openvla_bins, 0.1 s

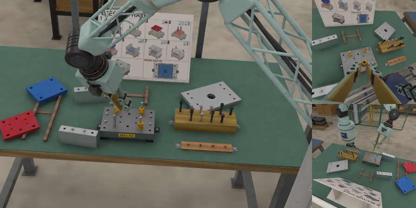R -117 3 1439, 29 47 83, 88 21 -42, 19. Base. Camera 1069, 5 -78 -63

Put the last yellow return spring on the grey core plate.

121 129 128 135 122 128 14 128 128 128
